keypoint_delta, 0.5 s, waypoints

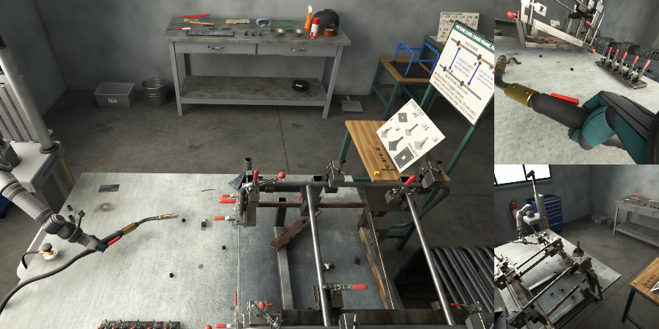R -574 1145 776, 34 82 45, 71 9 -69, 3, tips 8 31 101, 14 51 104, 4 41 101. Base. Camera 1198, 2 66 76, 100 -3 0

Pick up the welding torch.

R501497502502501498496500504t509519493i503479491m500498498 B353478499
